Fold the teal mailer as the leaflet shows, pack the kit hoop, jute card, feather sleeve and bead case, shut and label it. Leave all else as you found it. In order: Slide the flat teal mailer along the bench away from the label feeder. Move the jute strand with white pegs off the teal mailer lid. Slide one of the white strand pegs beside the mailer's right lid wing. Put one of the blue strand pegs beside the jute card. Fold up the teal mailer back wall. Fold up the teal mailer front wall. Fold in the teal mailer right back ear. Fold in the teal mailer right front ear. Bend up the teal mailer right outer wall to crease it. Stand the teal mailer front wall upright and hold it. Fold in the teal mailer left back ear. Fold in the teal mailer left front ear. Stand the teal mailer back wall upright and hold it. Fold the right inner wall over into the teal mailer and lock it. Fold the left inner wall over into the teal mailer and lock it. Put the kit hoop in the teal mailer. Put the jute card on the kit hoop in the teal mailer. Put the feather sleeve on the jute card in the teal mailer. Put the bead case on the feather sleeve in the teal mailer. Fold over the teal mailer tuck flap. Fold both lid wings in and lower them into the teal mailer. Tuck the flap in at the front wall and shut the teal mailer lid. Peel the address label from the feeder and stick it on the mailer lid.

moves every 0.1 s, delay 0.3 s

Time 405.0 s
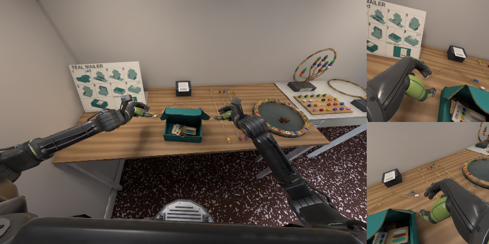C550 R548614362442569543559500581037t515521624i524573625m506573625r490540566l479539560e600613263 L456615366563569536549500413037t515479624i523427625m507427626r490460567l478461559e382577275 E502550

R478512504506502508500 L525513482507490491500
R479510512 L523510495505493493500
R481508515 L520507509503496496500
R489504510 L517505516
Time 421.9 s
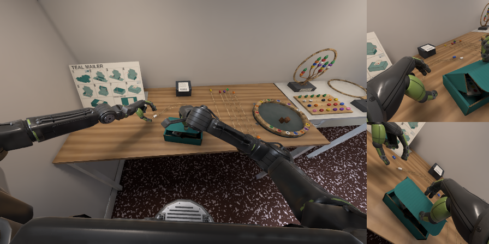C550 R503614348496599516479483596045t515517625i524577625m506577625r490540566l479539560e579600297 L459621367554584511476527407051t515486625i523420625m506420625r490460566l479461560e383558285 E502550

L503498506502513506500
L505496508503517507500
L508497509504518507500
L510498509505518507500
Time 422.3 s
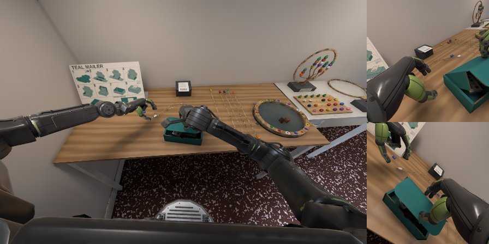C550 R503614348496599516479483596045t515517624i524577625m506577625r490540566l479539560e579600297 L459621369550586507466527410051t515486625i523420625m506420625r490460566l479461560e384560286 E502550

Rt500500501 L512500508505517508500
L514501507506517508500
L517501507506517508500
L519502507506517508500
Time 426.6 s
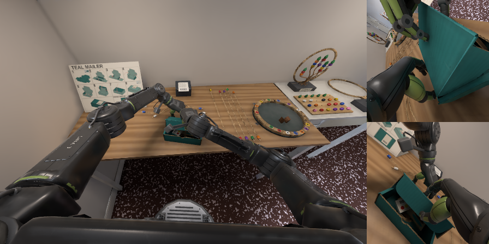C550 R504622354495597525480474594043t515517624i524576625m506574624r490540561l479539555e580603293 L495643381502599513401500514052t515487625i523419626m506420625r490460566l479461560e442574316 E502550

R500516489519500504500t499501500r500500502e511517474
R500513491514500503500r500499502l500500502e507513479
R500507495507500501500e503506489
Rt500504500i500498500m500499500
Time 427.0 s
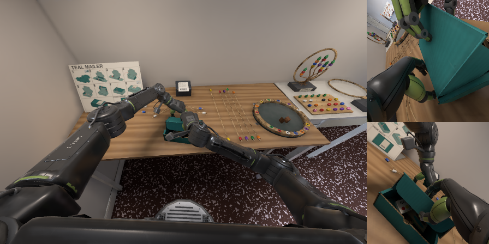C550 R503625352491590542481457588046t516515624i524578625m506576625r490541561l479540556e585609284 L495643381502599513401500513052t515487625i524420625m506420625r490460566l479461560e441574316 E502550

Rt500508499i499497500m500498499r499500499l500500499
Rr499501498l500500498
R500501501497500500500t500509499i499496500m500498500r500500497
R500503502491500498500t500507499r500501497l501501498 Li501500501
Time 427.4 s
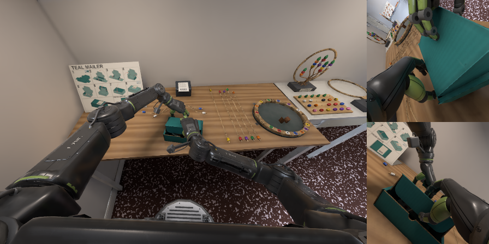C550 R503628351490586550482449584047t515514625i524577625m506576625r491540562l479540557e585611281 L495644381502599513401500513051t515487625i524420625m506420625r490460566l479461560e442575316 E502550

R499504501486500497500t500505500i500497500l500501498
R499503498484500497500t499503500i500498500m500499500r500501500
R499501496484500496500i501500500r500500501l500499501
R499501495484500496500t499503500r500499502
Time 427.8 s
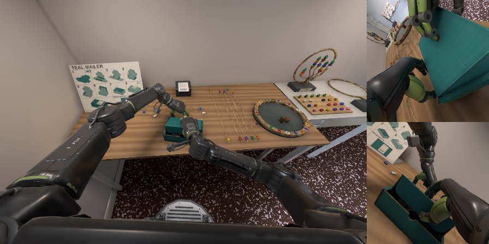C550 R503629351491590543481456588044t516516624i523576625m506575625r490541559l479540555e584609285 L495644381502599513401500513052t515487625i524420625m506420625r490460566l479461560e442575316 E502550

R498502494484500496500t498503500m500499500r500499503l501499502 L500489498
R497503493484500497500t499505500i500497500m500497500e490491514 L500475497t500499500i500502500m500501500
R498503493487500498500t500507499i500496499m500496499r500501500 L497463497t500490500i499506500m500510500
Rr500501498l500501499 L492460496500498500500t500494500
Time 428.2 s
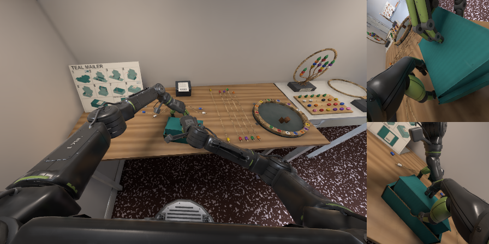C550 R503630349495597522480477595048t516514625i524578625m506578625r490541561l478540555e580606289 L495643381502599513401500514052t515487625i524420626m506420625r490460566l479461560e441574316 E502550

R500501497498499499500t500504499 L480467495498494499500i500506500m500505500
Rt500502500i500498500m500498500r500500499 L466477494496490498500t500496500i500506500m500503500
Rt500501500r500499501l500500501 L455486494494487497500t500497499i500503499l500500499e459492488
Rr500499502l501499501 L451490494494486497500t500492499i499504499m500505499r500500497l501500498
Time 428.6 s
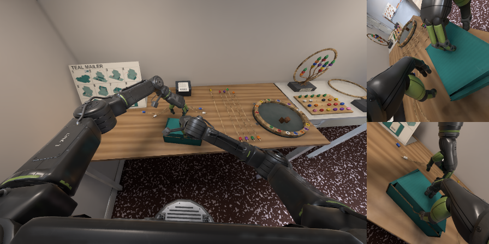C550 R503630347498600509480490598044t515518624i524577625m506576625r490541561l479540556e578604292 L494631380502599513401500513039t515480625i524425626m506427625r490460566l479461560e433569316 E502550

Rt499500500l501499502 L451492493494485497500t500499500i500502500m500501500r499500500l501500500
R500500498m500499500r500500502 L452493493494485498500t500496499i500503499m500502499r500500499l500500499
Ri500499500 L464495494495489498500t499502500i500499500m500498500r500500502l500500501
Rl500500501 L484497497r500500501
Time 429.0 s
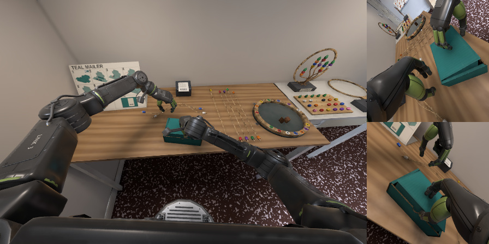C550 R503630347498600509479491597044t515518624i524577625m506576625r490541561l478540556e579604292 L477624378503600507400504495031t516476624i524430625m506431625r490460565l479461559e416565311 E502550

Rm500501500r500500501 Lm500498501
Rl500500501
Rr500500501
hold
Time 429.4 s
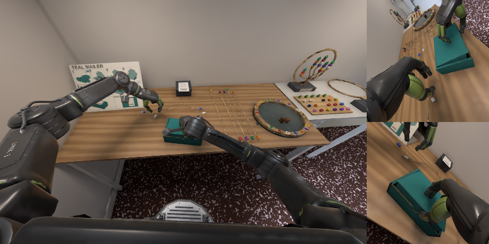C550 R503630347498600509479491597044t515517624i524577625m506576625r490541563l479539557e579604292 L462622376506600501402506479030t515476624i523430625m506430625r490460566l479461559e406565306 E502550

hold
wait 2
R500503497497499499500 L497497492500495500500t500496501i500504501m500505500
R499507494495498499500 L492496484500489499500
R499508493494498499500r500500501 L488495480501487498500t500496500i500505500m500505500e470494478
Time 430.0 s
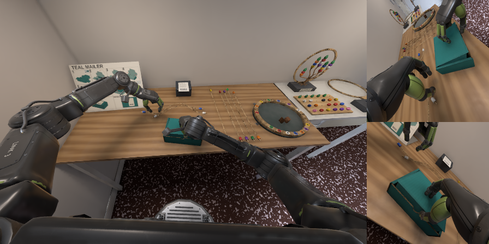C550 R503630347498600509479491597044t515517624i524577625m506577625r490541564l479539558e579604292 L462622376506600501402506479031t515476624i523430625m506430625r490460566l479461560e406565306 E502550

R499508492494498499500i500499500 L488495480501487497500t500494500i500507500m500506500e472493477
R500505495496499499500t500499500r500500502l500500501 L489495481501487497500i500507500m500505500
L491497482500488498500t500496500i500506500m500506500
Rm500500501l500500501 L496497488500492499500t500495500i500507500m500506500
